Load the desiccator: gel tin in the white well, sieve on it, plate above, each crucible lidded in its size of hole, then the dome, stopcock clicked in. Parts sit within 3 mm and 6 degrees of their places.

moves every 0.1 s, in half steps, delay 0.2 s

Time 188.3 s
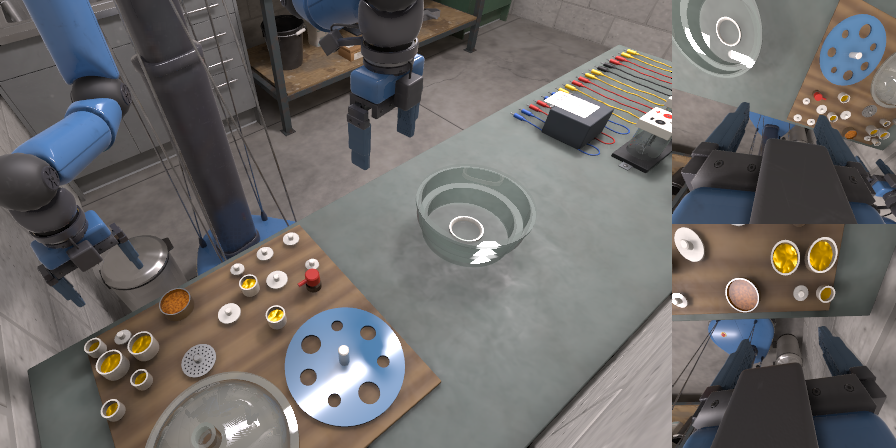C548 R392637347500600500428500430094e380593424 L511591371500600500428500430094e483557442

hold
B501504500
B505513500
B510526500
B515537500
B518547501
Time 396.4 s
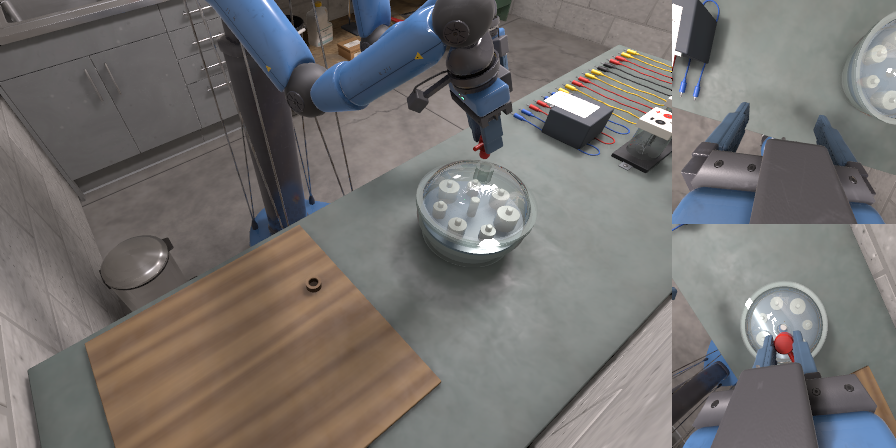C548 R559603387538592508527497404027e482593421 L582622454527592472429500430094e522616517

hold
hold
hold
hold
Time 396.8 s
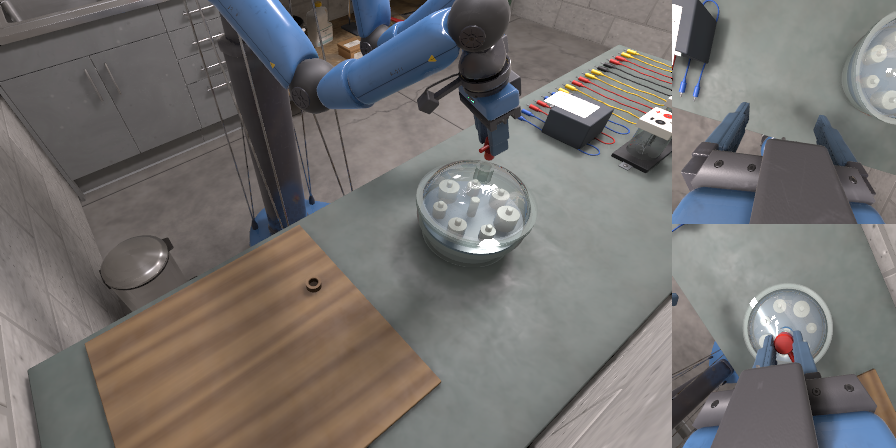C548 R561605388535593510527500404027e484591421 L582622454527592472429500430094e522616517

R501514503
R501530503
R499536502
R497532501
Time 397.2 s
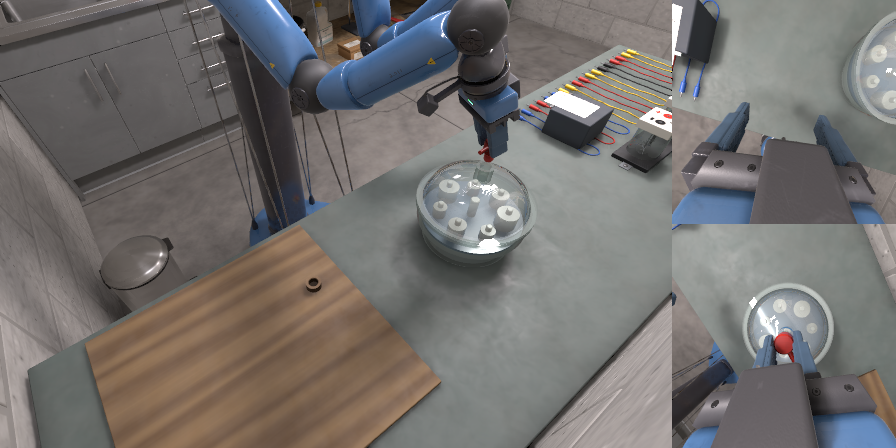C548 R561607388535593510527500404027e484592421 L582622454527592472429500430094e522616517

R498524499
R500514500
hold
hold
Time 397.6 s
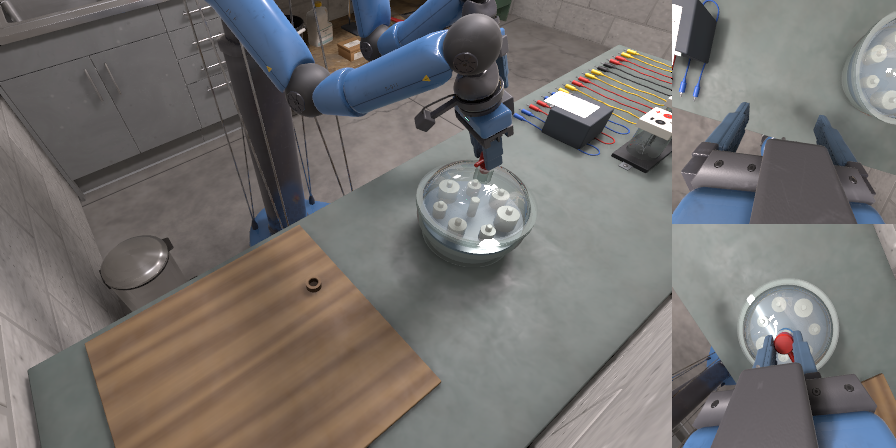C548 R561614388535593510527500404027e481594423 L582622454527592472429500430094e522616517

R500500500
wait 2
R500506500
R499514502
R499520502
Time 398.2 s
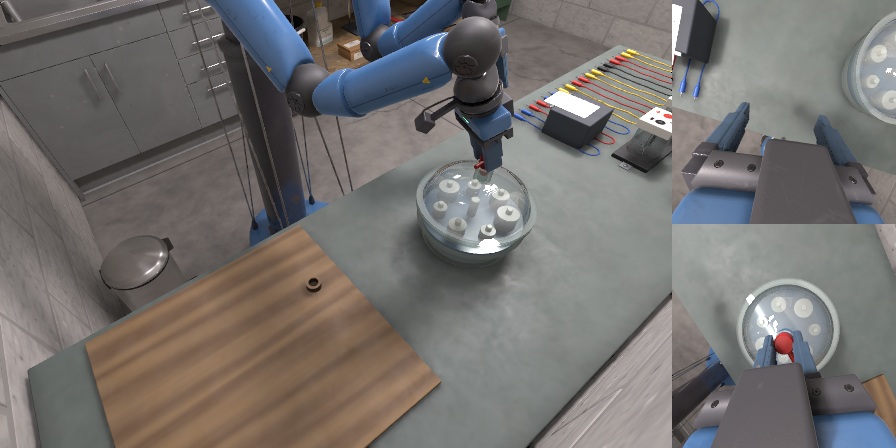C548 R561614388535593510527500404027e481594423 L582622454527592472429500430094e522616517

R500528500
R500530500
R500532500
hold
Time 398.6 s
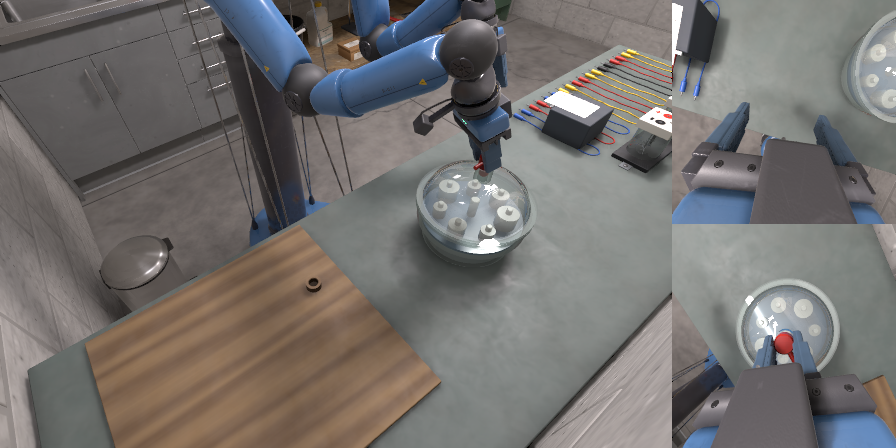C548 R561615388536593509527499404027e481595423 L581621454528592472429500430094e522615517

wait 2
R500520500
R500508500
R500500500
R500496500
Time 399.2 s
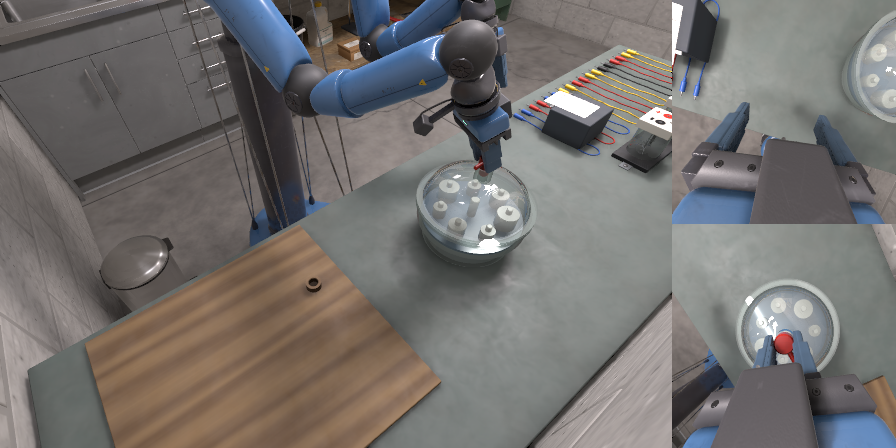C548 R561615388536593509527499404027e480595423 L582621454527592472429500430094e522616517

hold
hold
R499494502
hold
hold
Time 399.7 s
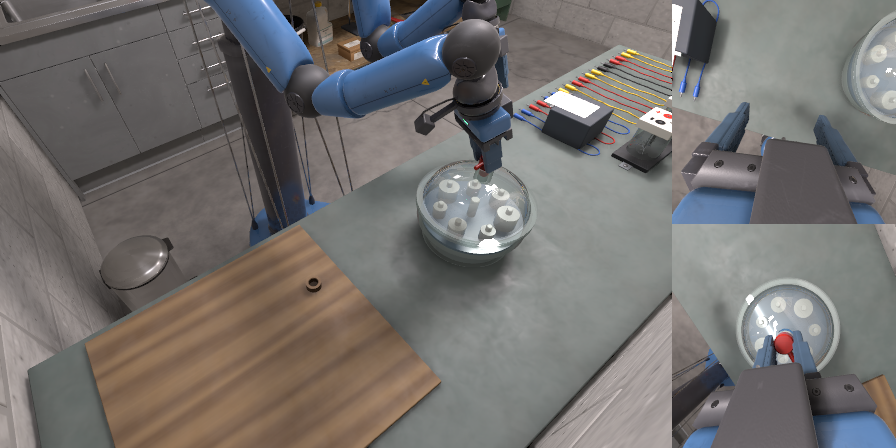C548 R561615388535593510527500404027e481595423 L582621454527592472429500430094e522616517

R499498502
R499500502500498500512
R497500501
hold
hold
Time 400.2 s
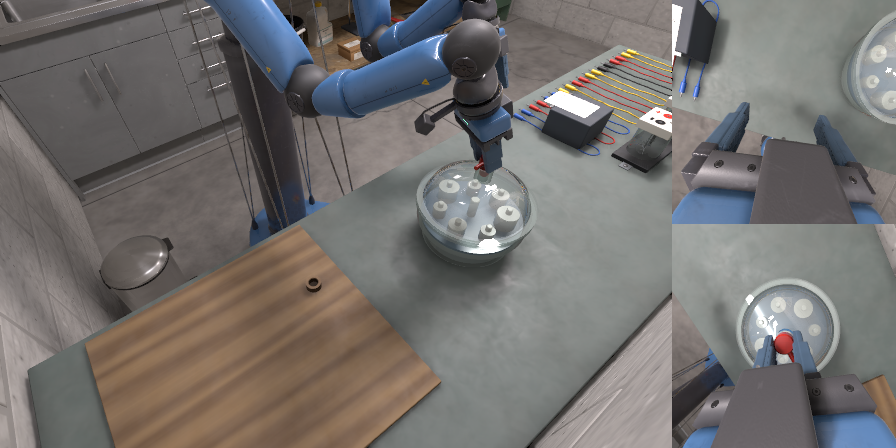C548 R561615388535593510527500404027e481595423 L582621454527592472429500430094e522616517

hold
hold
R500498500
R500482500
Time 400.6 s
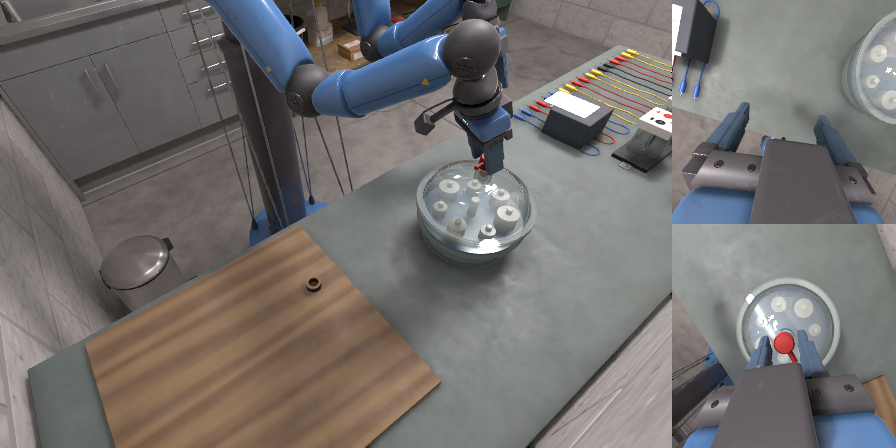C548 R561615388535593510528500404039e481595423 L582621454527592472429500430094e522616517

R499464502
R496442502497500493500
R491430506493500489500
R479438511492502486500
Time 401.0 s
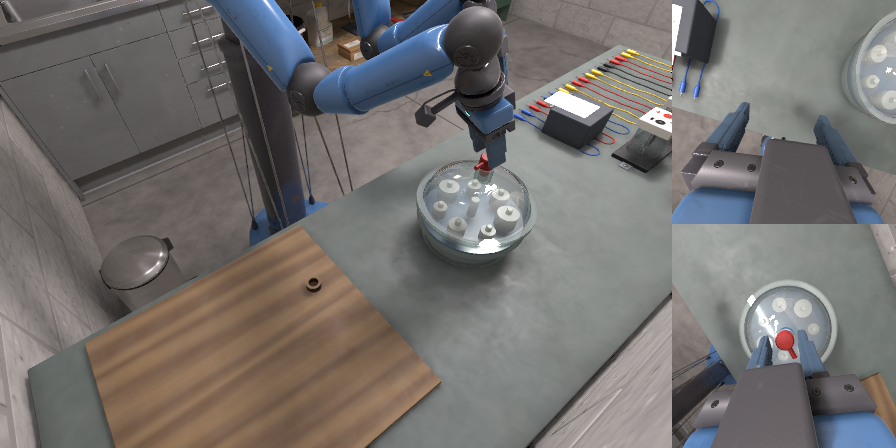C548 R561610388535593510528499404039e482594422 L582622454527592472429500430094e522616517

R473454514493500484500
R477470512496500488500
R486484508495500492500
R495494504
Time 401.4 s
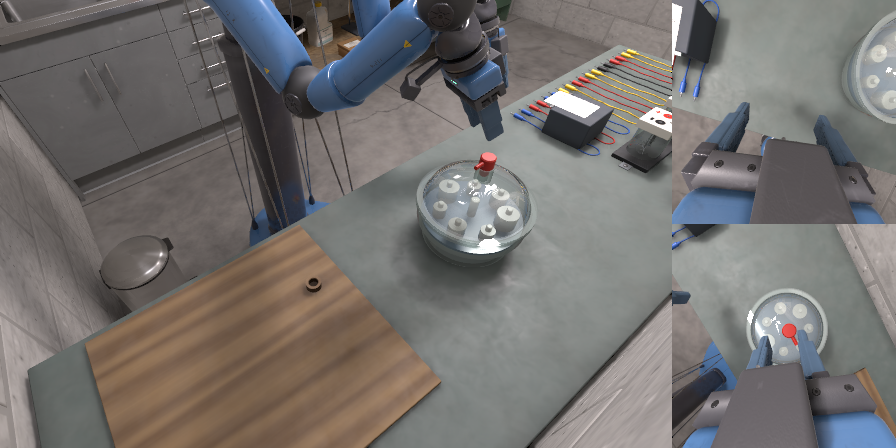C548 R556597391546589504527491404039e480596423 L582621454527592472429500430094e522616517

hold
hold
hold
hold
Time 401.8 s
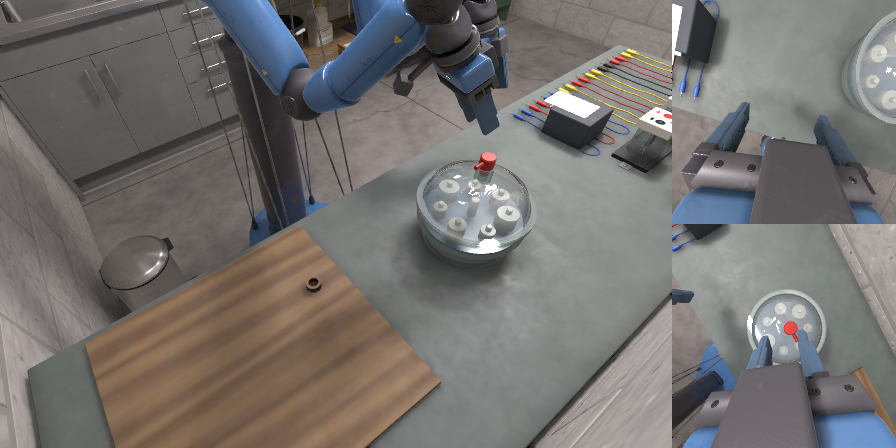C548 R555596391547588503527489404039e478597424 L582622454527592472429500430094e522616517

hold
hold
hold
hold
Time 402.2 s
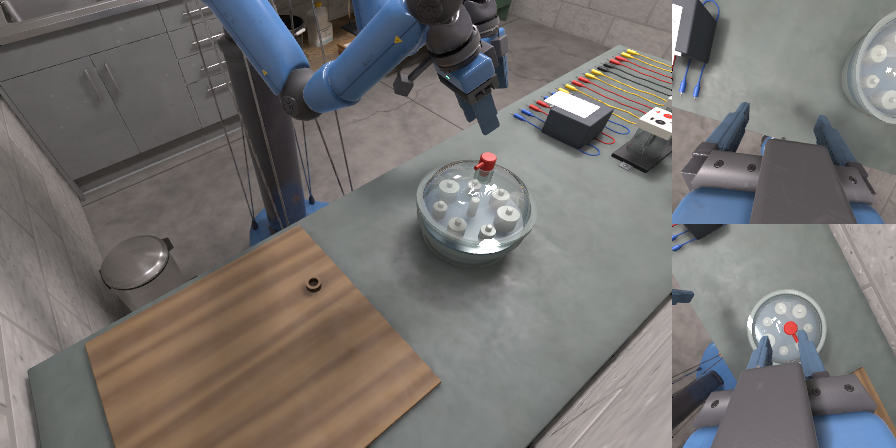C548 R555596391547588503527489404039e478597424 L582621454527592472429500430094e522616517

hold
hold
hold
hold
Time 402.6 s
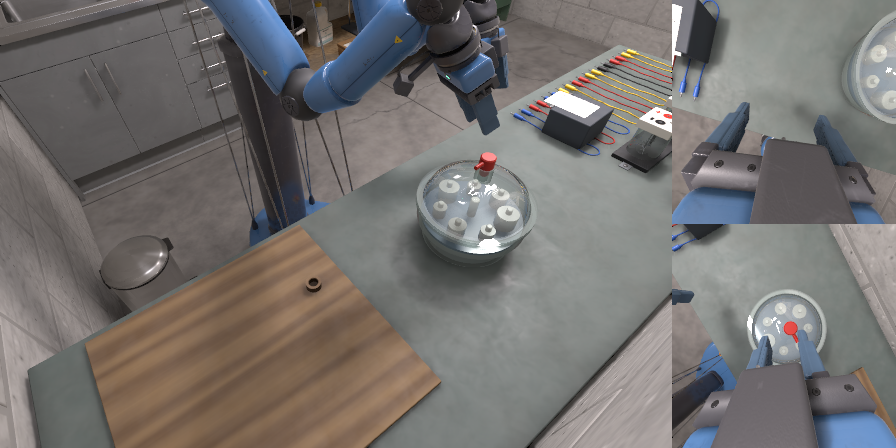C548 R555596391547588503527489404039e478597424 L582622454527592472429500430094e522616517

done
